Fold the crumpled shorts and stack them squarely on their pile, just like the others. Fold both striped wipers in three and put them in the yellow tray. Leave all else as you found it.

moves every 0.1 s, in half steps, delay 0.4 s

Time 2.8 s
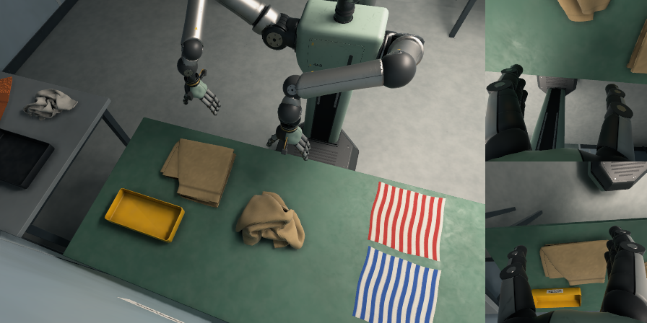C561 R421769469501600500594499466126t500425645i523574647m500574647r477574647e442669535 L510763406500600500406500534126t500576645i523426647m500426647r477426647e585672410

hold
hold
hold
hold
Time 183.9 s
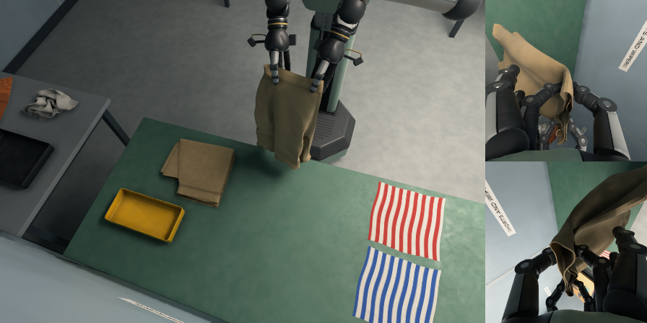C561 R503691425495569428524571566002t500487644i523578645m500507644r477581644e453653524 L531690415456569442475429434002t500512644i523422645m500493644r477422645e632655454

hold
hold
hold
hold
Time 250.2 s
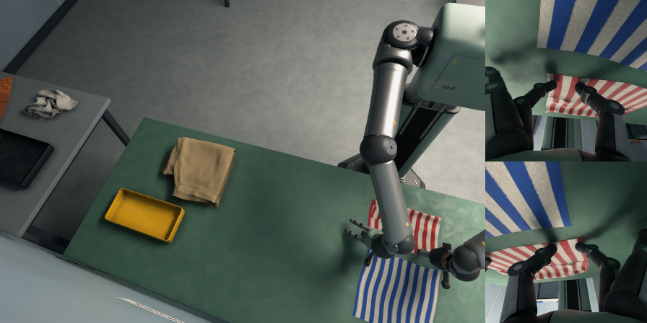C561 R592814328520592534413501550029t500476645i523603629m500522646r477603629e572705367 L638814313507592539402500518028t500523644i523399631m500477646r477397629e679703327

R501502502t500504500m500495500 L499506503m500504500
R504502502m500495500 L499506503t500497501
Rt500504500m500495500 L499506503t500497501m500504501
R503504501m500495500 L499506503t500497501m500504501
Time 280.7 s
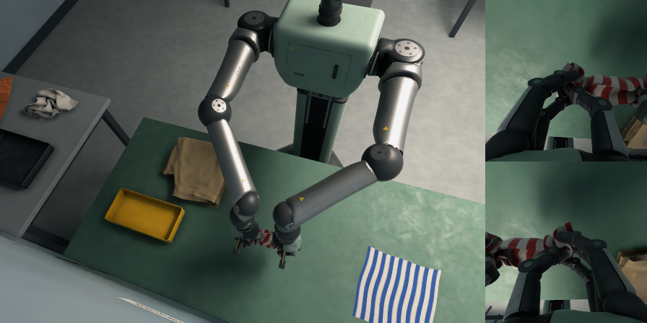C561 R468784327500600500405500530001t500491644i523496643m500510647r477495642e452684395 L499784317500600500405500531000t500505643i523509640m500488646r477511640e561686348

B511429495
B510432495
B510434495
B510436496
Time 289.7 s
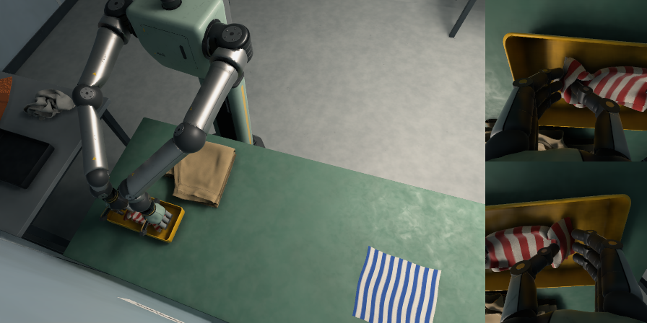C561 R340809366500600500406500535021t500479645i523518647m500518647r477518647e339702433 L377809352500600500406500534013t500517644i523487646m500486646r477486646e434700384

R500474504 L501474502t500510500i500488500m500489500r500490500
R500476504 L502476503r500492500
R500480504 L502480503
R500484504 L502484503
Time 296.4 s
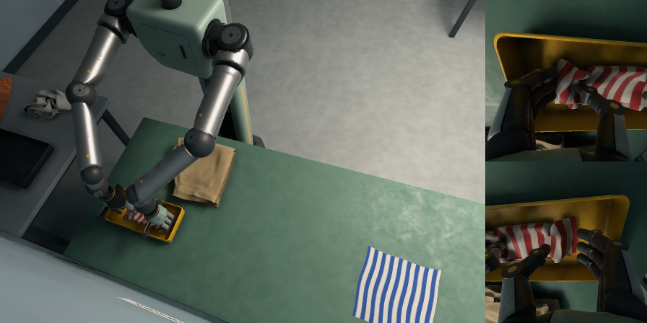C561 R341806365506600498406507535041t500466645i523524647m500524647r477524646e333699435 L377812352493600502406493534030t500525645i523477646m500478646r477477646e441707383

R516506500498500497500t500502500i500501500m500501500r500500501 L500500504501500506500
R512506500i500502501m500502501r500501501
R505502501499500498500t500498502i500505501m500505501r500504501
Ri500502501 L500500504501500502500m500497502
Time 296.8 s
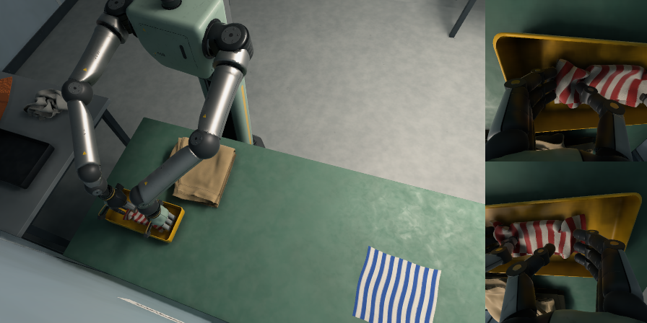C561 R344804364512599496407513534028t500474645i523520646m500520647r477520646e331698435 L377812352488599504407487534030t500525645i523477646m500477646r477477646e444707382

Rm500501500
hold
hold
hold
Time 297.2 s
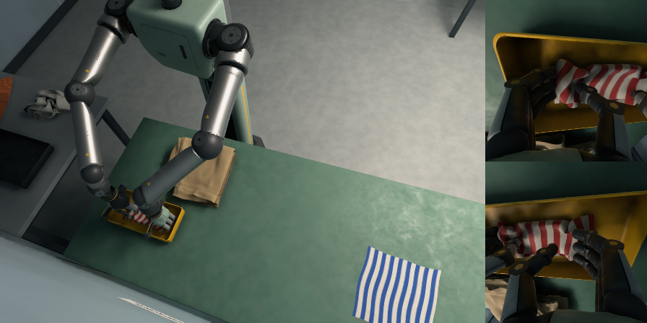C561 R347806363514599495407515534024t500478644i523519646m500519646r477519647e332700435 L377812352486599505407485534030t500525645i523477646m500477646r477477646e446708381

R501498502
hold
hold
hold
R499502503 Lm500497501
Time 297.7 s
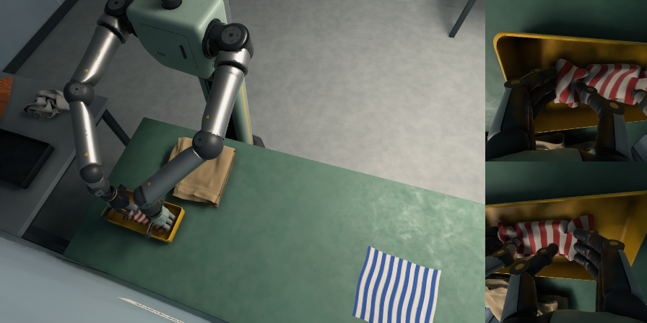C561 R347806363514599494407515534024t500478645i523520647m500520646r477520647e332700435 L377812352485599505407485534030t500525645i523477646m500477647r477477646e446708381

R498506504
R496508505
R497510507
R495512508
R494514506 Lm500498500
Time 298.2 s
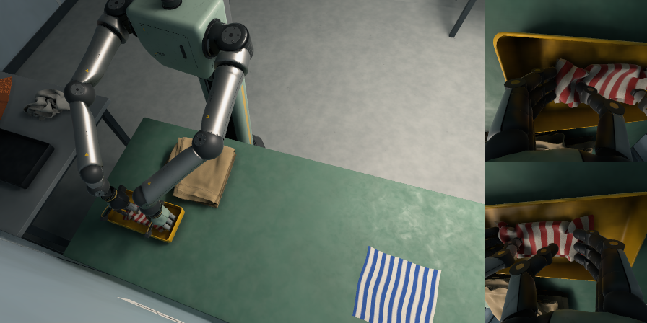C561 R347806363514599494407516534024t500478645i523520647m500520646r477520647e332700435 L377812352485599505407485534030t500525645i523477646m500477647r477477646e446708381

R494514506
R494512506
R493510507 L499500503
R491508508
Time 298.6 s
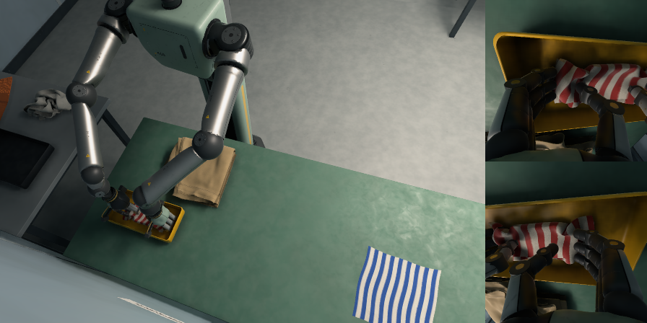C561 R346808364514599494407515534024t500478645i523520647m500520646r477520647e333702435 L377812352485599505407485534030t500525645i523477646m500477647r477477646e446708381

R489506509
R489502509
R489500509i500501500m500501501 Lm500498501
R491500508i500502500r500502501
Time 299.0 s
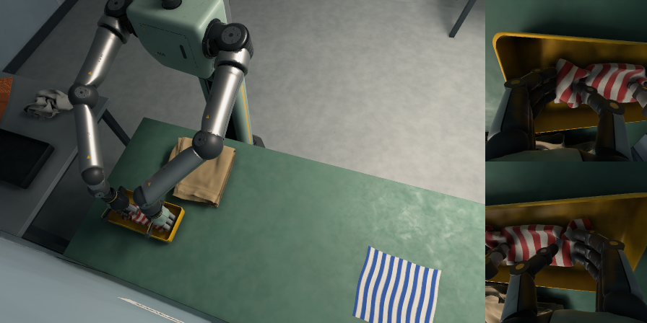C561 R344811364514599494407515534024t500478645i523520647m500520646r477520647e333704436 L377812352485599505407485534030t500525645i523477646m500477646r477477646e446708381

hold
Rm500502501r500503501
Ri500502501
Ri500502501m500503501 Lm500497502
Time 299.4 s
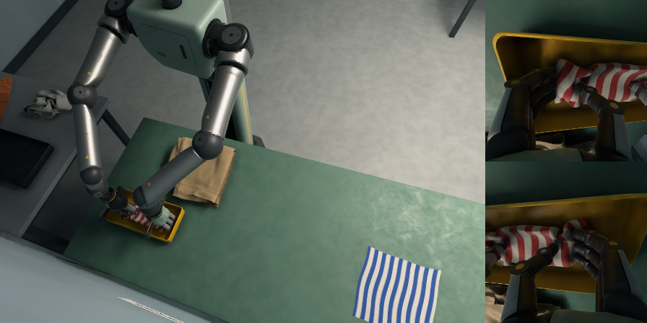C561 R342812365514599494407515534023t500478645i523519646m500519646r477519646e332704436 L377812352485599505407484534030t500525645i523477646m500477646r477477646e446708381

R499500505r500503501
R497500507i500502501
R494500506r500503501
R494500506i500502500 L501502502m500497501
R493500507m500503500
R493500507 L504502502
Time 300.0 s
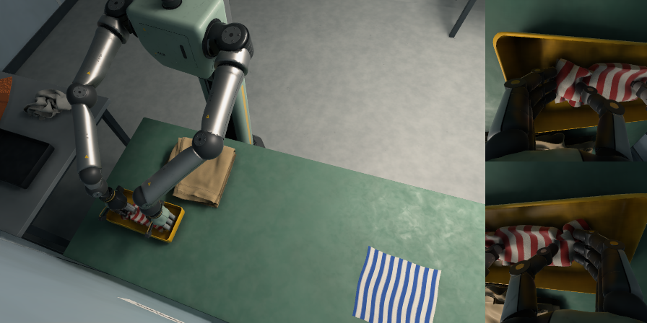C561 R342812365514599494407515534023t500478645i523520647m500519647r477519646e331704436 L377812352485599505407484534030t500525645i523477646m500477647r477477646e446708381

R493500507
R493500507m500501500 L504502502
R493498507i500502501m500499500
R494498506 L504502502m500495501
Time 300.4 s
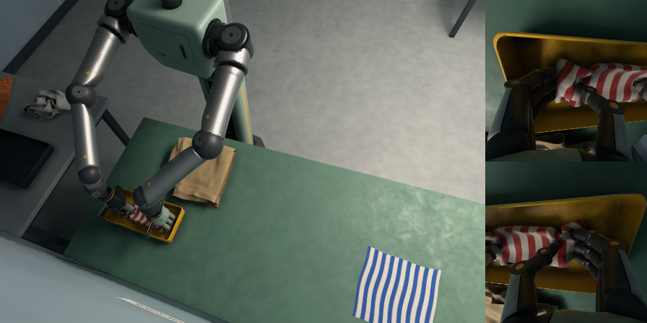C561 R340812366514599494407515534024t500478645i523520646m500520647r477521647e331704437 L377812352485599505407484534030t500525645i523477646m500478647r477477646e446708381

R496498505r500501500
Rm500499500 L503500501
Lm500494502
Lm500493502
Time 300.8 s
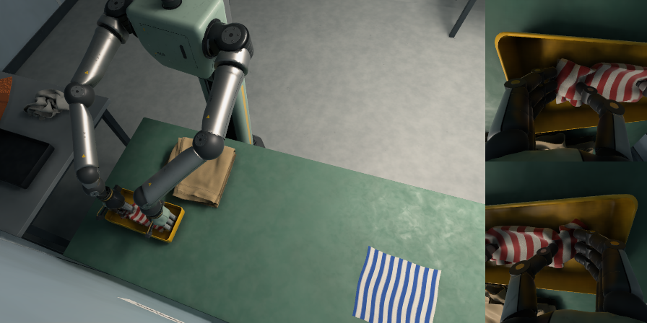C561 R338812366514599494407515534025t500478645i523521647m500521647r477521647e329703437 L378812352485599505407484534028t500525645i523477646m500479646r477477646e447708381

Ri500501501
Rr500499500
R500492504 L504494502m500492502
R500484504i500501500 L504486502
R502474503i500500499 L503476501499500498500
R503466505501500502500i500499499 L501466502m500500499e496494498
R503464505502500503500 L499464503500500496500m500504499e489490502
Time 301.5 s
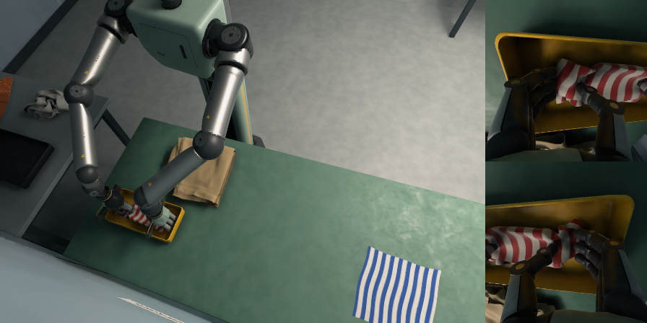C561 R338812366514599494407515534024t500478645i523520647m500520647r477521647e329703437 L378812352485599505407484534029t500525645i523477646m500479646r477477646e447708381

R504464502501500506500e508488490 L498466504499500494500m500505499
R504464502502500508500 L496464505497500495500
R504466502503500505500 L498466504497500495500
R504472502502500503500 L499474503499500494500
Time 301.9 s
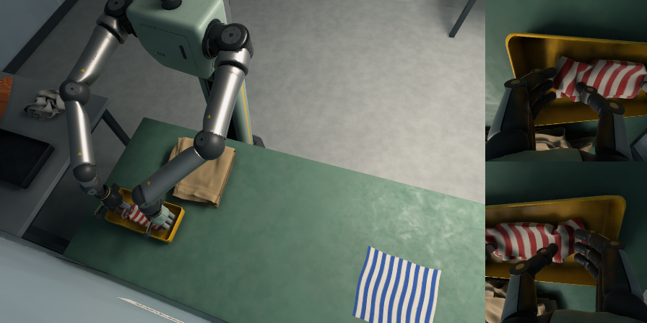C561 R338807366514599495407515534024t500478645i523521647m500520647r477520647e326700438 L378807351486599505407485534035t500525645i523477646m500472648r477477646e449706380

R505482504 L498482504
R500490504501500502500 L500490504
hold
hold
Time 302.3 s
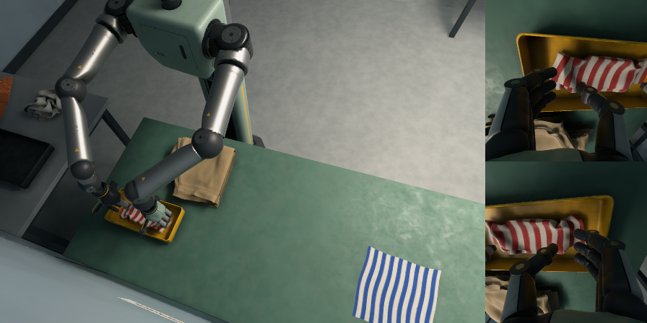C561 R338800366509599496407510535024t500478645i523520647m500520647r477520647e326695437 L378800352490599503407489534031t500525645i523477646m500476647r477477646e447702379

hold
R510500505496500500500t500503500i500497500m500497500r500497500 L500500507497500502500t500496500i500503500m500504499r500503500
R520500506494500501500t500506498i500497499m500497499r500496499 L498500513493500504500t500495500i500504500m500506499r500504500
R529502508489502502500t500501500i500499500m500499500r500498500 L499502517491498505500t500495500i500504500r500504500
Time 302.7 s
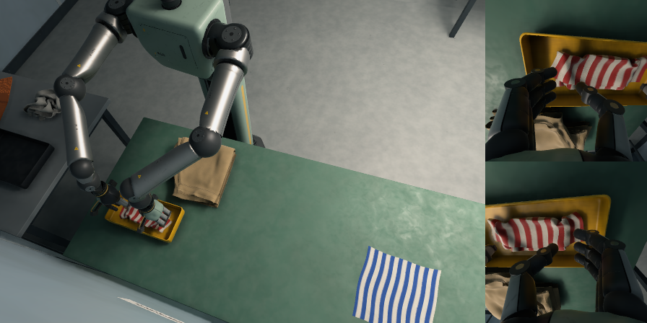C561 R339798366508600497407509535024t500478645i523520647m500520647r477520647e326694437 L377798352492600503407491535031t500525645i523477646m500476647r477477646e446700379

R535504507487502501500t500502500i500499500m500499500r500498500 L497504518490498506500t500499500i500501500m500501500r500501500
R533510508487502501500t500510497i500495499m500494499r500495499 L499510517488498507500t500493497i500503499m500503499r500503499
R532512506485502502500t500500501i500499500m500499500r500499500 L499512517486498508500t500499500i500501500m500500501r500501500
R526516505485502502500r500501500 L500516516486498508500t500497499m500501500
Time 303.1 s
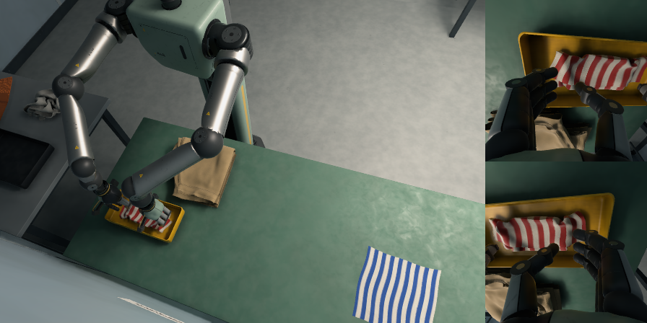C561 R341798367508600495407509534020t500480645i523519646m500518646r477518647e325694438 L377798353490600501407490535025t500522645i523479646m500479646r477479646e448701379

R522518505485500502500i500501501 L501518513488500507500t500491497i500504499m500504499r500504499
R516522507485500502500 L502522511488498507500t500483493i500509497m500509497r500509497
R508522505487502501500t500499500 L501522506489498509500t500502502i500501501m500500501r500501501
R502526503491502501500 L503528505t500508503
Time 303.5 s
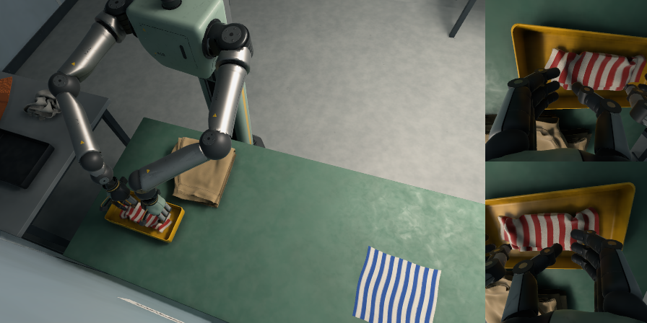C561 R348800367506599484407511535012t500486643i523516646m500515646r477515646e319695441 L376800356485599492407489534018t500518644i523482646m500482646r477482646e454703378

R502530503 L505530501497500502500i500496502
R501526502 L503524501m500498500
R501518502 L503518501
R502508503
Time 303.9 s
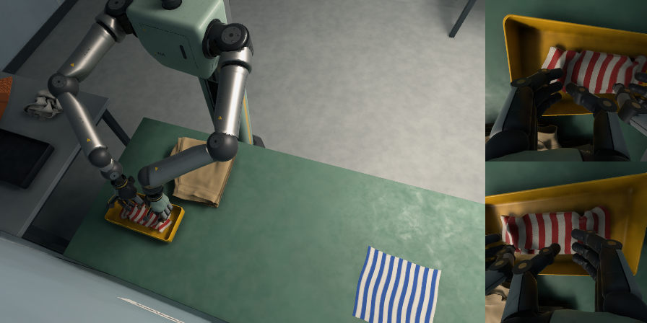C561 R351805367504597474407513535017t500482645i523517647m500517646r477517646e316698444 L376805358480596483407486534004t500508641i523487645m500487645r477487645e459706378

hold
hold
Lr500498501
hold
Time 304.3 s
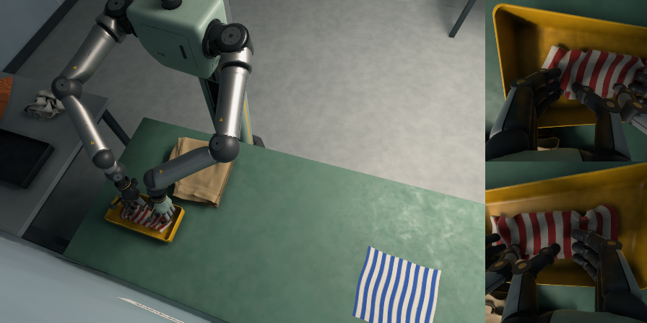C561 R351810367504596473407514535017t500482645i523517647m500517646r477517646e317702444 L377811357479596482407486534017t500518644i523483647m500483646r477484646e459709379

Rm500500501 Lr500497501
R498498501
hold
R500500500 Lr500497501
Rm500501500 Lr500496501
hold
L502502503
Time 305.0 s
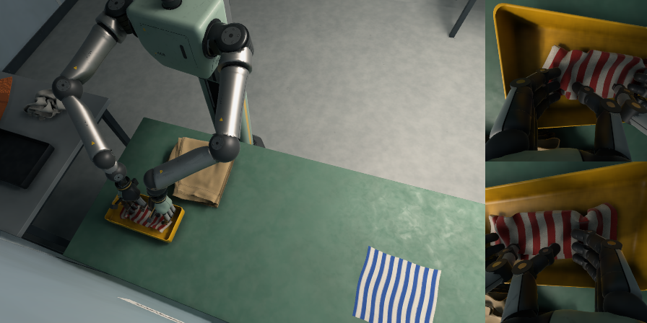C561 R351811368504596473407514535017t500482645i523517647m500517647r477517646e317702444 L377811357479596482407486534018t500519645i523483647m500483646r477484646e459709379

L504502502r500496502
L505502501
L507502500499500498500
L511502498500500496500
L515502498500500496500r500494503
